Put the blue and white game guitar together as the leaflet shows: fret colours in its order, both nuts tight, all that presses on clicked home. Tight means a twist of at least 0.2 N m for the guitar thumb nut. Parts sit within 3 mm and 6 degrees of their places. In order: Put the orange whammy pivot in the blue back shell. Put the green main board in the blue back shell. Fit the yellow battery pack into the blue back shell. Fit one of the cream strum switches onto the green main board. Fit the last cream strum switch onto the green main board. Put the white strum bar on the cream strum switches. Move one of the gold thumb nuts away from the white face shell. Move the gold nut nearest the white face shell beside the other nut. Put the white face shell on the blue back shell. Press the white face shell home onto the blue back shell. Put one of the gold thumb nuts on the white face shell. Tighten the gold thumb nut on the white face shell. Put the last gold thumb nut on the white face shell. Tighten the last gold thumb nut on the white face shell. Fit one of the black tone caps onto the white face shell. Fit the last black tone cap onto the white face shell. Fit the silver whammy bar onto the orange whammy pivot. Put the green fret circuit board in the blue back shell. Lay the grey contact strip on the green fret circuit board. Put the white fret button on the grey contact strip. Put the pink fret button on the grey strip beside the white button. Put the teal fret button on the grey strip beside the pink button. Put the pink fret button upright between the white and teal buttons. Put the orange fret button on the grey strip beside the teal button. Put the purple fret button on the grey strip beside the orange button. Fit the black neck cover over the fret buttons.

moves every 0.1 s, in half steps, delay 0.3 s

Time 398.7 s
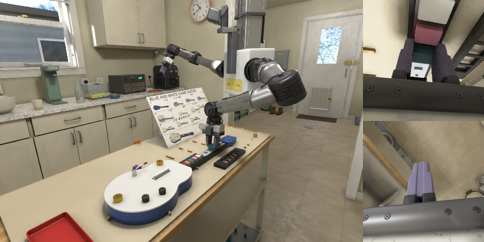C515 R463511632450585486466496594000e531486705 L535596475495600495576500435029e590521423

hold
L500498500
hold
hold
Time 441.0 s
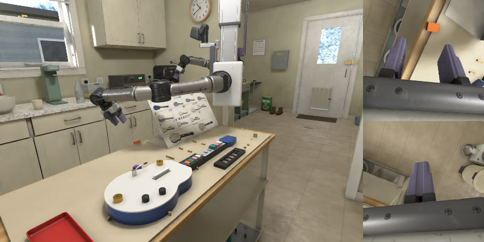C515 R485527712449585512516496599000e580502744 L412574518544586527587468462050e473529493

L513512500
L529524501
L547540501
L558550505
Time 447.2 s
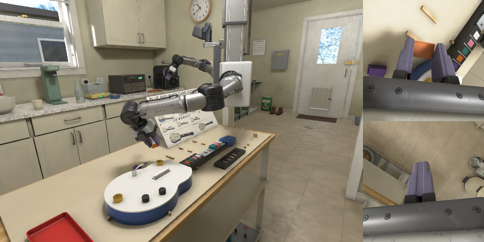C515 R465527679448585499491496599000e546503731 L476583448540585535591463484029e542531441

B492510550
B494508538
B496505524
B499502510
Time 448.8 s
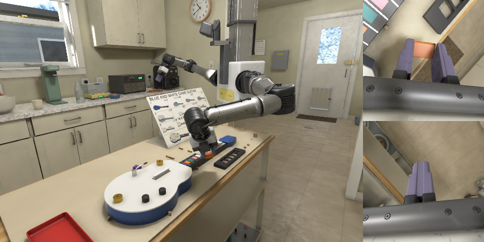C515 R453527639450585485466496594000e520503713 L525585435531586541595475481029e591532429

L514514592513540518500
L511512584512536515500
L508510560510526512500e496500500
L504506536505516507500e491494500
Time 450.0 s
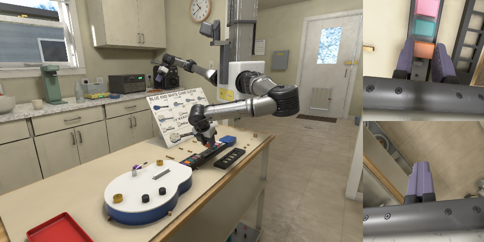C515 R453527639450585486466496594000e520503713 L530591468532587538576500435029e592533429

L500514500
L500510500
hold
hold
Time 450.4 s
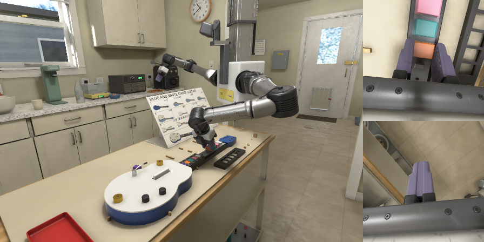C515 R453527639450585486466496594000e520503713 L530595468532586538576500435029e591535429

L500500500500500500521
hold
hold
hold
hold
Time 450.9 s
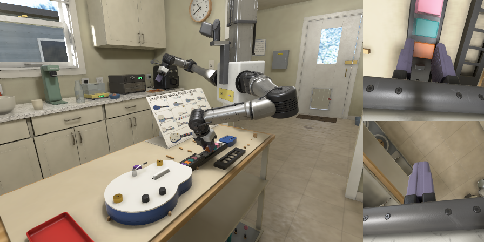C515 R453527639450585486466496594000e520503713 L530595468532586538576500435035e591535429

hold
hold
L500490500
L498478499498498499500
L488460494495496502500
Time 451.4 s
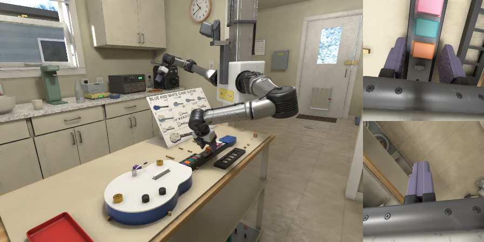C515 R453527639450585486466496594000e520503713 L530595468532586538576500435050e591535429

L471446490491494504500
L445450481486492506500
L419468475485492508500
L404490472485492508500
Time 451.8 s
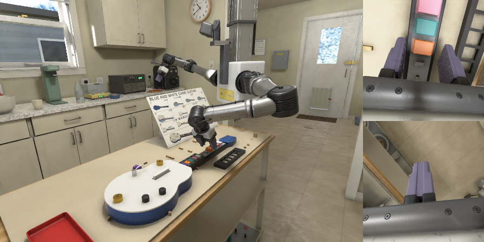C515 R453527639450585486466496594000e520503713 L527587467530588536578499437050e590533429

L402504468485490508500
L402512468484490510500e428500518
L402514468484490510500e427498521
L400514467484490510500
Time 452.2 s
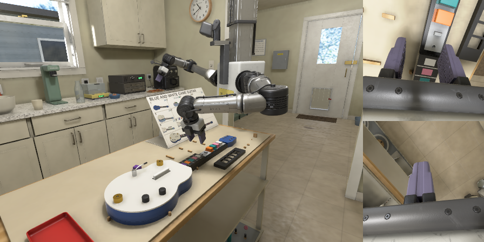C515 R453527639450585486466496594000e520503713 L510583462524593528581497442050e576533431

L400512467484490510500
L400512467483490512500
L402514468483490512500
L402514468486490511500
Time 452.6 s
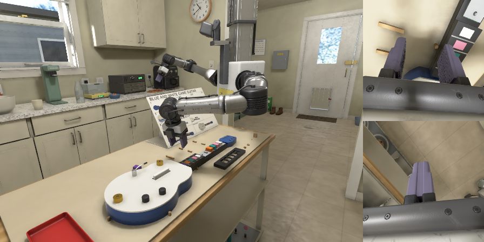C515 R453527639450585486466496594000e520503713 L489586455516597519586496449050e560534437

L402512468486490511500e422498552
L404512467485492512500
L413510472486492511500
L438510480489494508500
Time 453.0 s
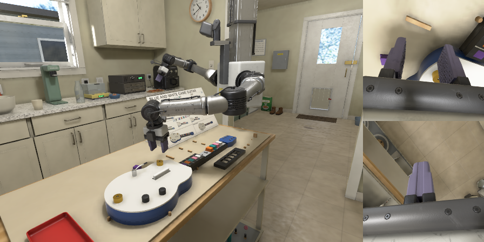C515 R453527639450585486466496594000e520503713 L467589448508599509590497456050e543535447

L462506487493496505500
L484504492
hold
L499502497499500502500
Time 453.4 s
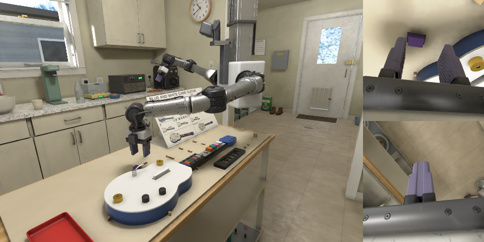C515 R453527639450585486466496594000e520503713 L450590443501600501592500462050e530535458

hold
L500502500
L497512496
L496524491
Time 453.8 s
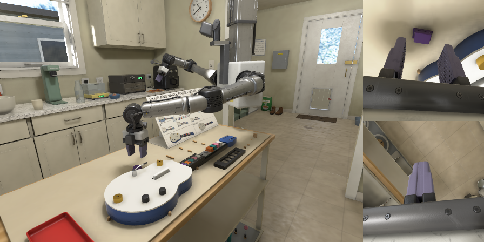C515 R453527639450585486466496594000e520503713 L450591442500600500592500462050e529536459

L495538488
L494548486
L496546489
L497536496
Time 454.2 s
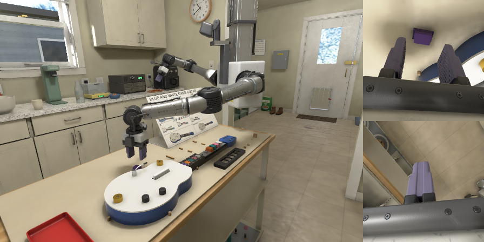C515 R453527639450585486466496594000e520503713 L449596441500600500592500462050e527538462

L499524497
L498514499
hold
hold
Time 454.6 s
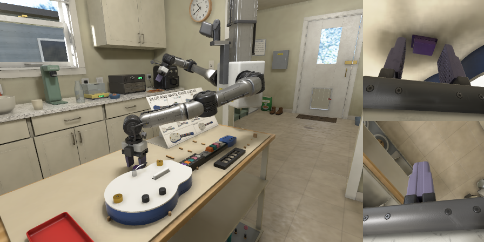C515 R453527639450585486466496594000e520503713 L448604439500600501592500462050e524543467

hold
L501500498500500500460
L500500500500500500460
L500500500500500500460
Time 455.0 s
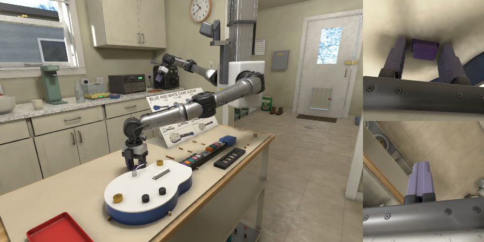C515 R453527639450585486466496594000e520503713 L448604439500600500592500462050e523543468

hold
L500500500500500500460
hold
hold
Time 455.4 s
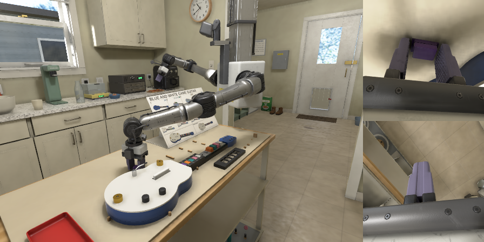C515 R453527639450585486466496594000e520503713 L448604439500600500592500462032e523543468

hold
L500498500
L502490501
L502478501
L510456503500504500500
L521440506500508500500e547462439
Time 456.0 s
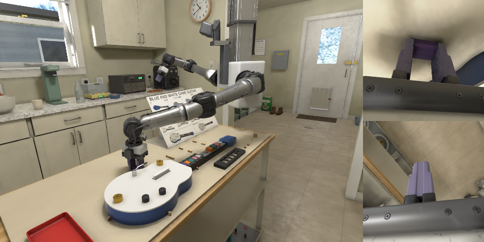C515 R453527639450585486466496594000e520503713 L448604440500600500592500462029e524543467

L546444510500508500500
L569456519501508498500
L585472527503510499500
L593484529503510499500
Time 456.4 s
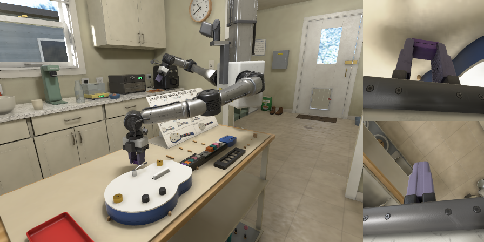C515 R453527639450585485466496594000e520503713 L453593441500600499591500458029e533536455

L597492529503510499500
L599496530501510498500e591486452
L601496531501510498500
L598494532503510499500
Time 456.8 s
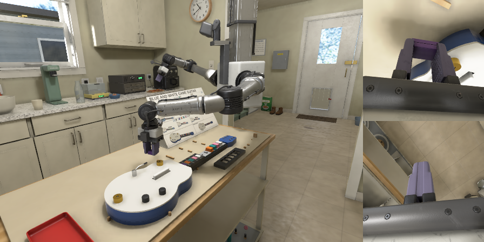C515 R453527639450585485466496594000e520503713 L473588447499600500587501451029e554534440

L598496532503510499500
L599496530501510498500
L599498530501510498500
L599500530501512498500
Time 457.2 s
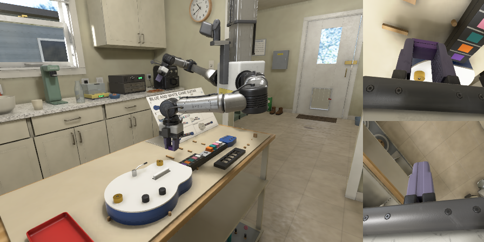C515 R453527639450585485466496594000e520503713 L494587453499600500583501445029e573532432

L594512527501510498500
L586526525501510498500
L560530519
L532528512501504498500
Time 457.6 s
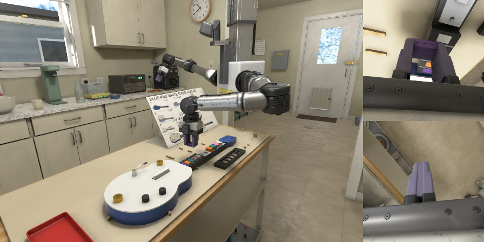C515 R453527639450585485466496594000e520503713 L513587459499600500579500439029e590531429

L513518505
L504506502500502500500
hold
hold
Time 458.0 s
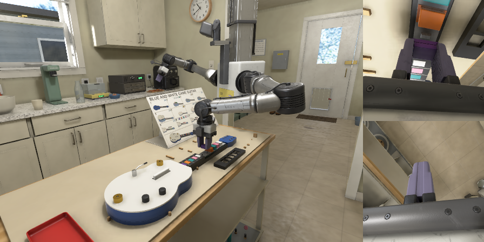C515 R453527639450585485466496594000e520503713 L524593462500600500576500436029e597531429

hold
hold
hold
L498500499
hold
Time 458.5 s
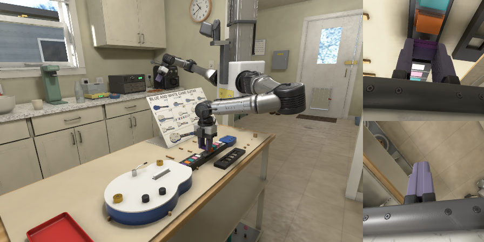C515 R453527639450585486466496594000e520503713 L524593462500600500576500435029e597531429

hold
L500508500
L502516501
L502518501
L500516500
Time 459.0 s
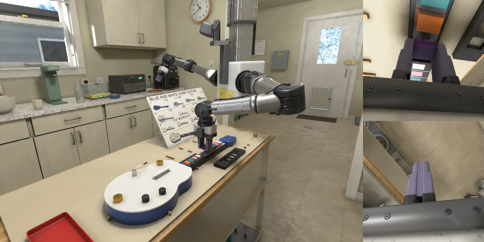C515 R453527639450585486466496594000e520503713 L524594462500600500576500435029e597532429

L500514500
L500510500
hold
hold
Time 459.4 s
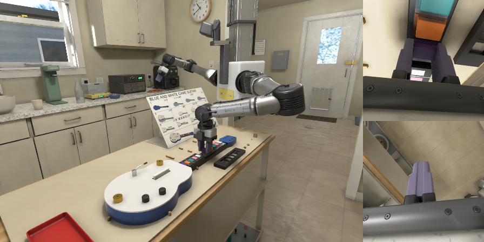C515 R453527639450585486466496594000e520503713 L524597462500600500576500435029e596533429

L500500500502500501532
hold
L500500500500500500500
hold
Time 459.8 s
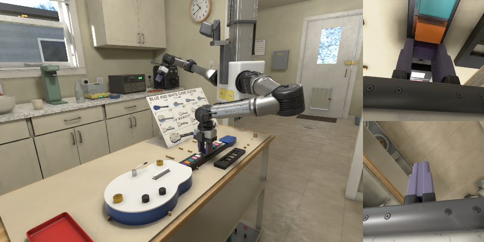C515 R453527639450585486466496594000e520503713 L524598462500600501576501435029e596533429

hold
hold
hold
hold
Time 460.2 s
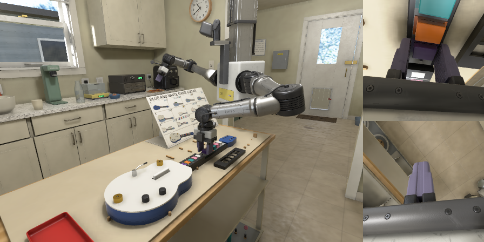C515 R453527639450585486466496594000e520503713 L524598462500600501576500435047e596533429

hold
L500492500
L499484502
L503470513500506500500
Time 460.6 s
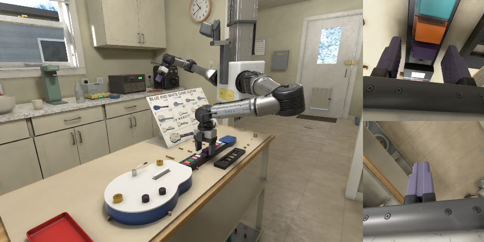C515 R453527639450585486466496594000e520503713 L524598462500600501576500435061e596533429

L506460528500512500500
L510466547500516500500e487488500
L511476562500516500500
L508486551500512500500
